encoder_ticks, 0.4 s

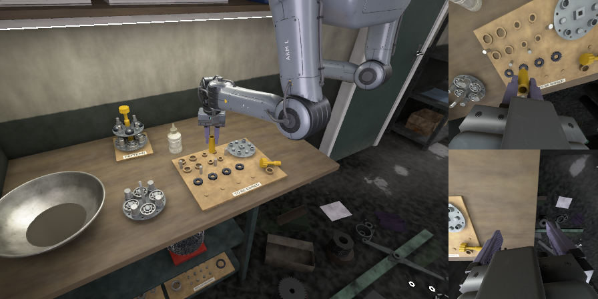R joints -19 -2 -5 108 69 -87 -65, 273 -281 1001, 0 0 -100, 0 -100 0, 94. L joints -28 1 2 114 -20 -85 -22, 258 232 1000, 0 -1 -100, -66 -75 0, 24. Torso joints 739. Base. Camera -345 695 1519, 60 -53 -60, -63 -77 4
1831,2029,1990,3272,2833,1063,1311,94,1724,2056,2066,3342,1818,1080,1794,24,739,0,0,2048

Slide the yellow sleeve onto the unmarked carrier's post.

1831,2029,1990,3272,2834,1063,1312,94,1788,1934,2333,3329,1781,1052,1661,0,739,0,0,2048
